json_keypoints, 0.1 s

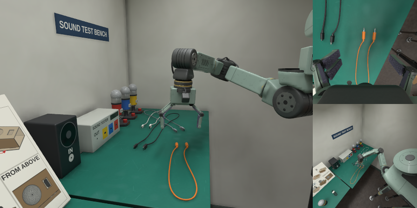R 585 150 896, 5 0 -100, -88 -48 -4, 120. Base. Camera 314 828 1145, 47 -86 -22, -88 -48 -1
{"arm": {"points": [578.5, 150.2, 1015.5, 645.8, 183.5, 898.6, 523.3, 116.2, 892.7]}, "base": [0.0, 0.0, 0.000]}

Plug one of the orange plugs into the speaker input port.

{"arm": {"points": [581.0, 139.4, 1011.0, 648.7, 162.9, 891.9, 522.1, 103.3, 890.5]}, "base": [-0.1, -0.3, 0.000]}
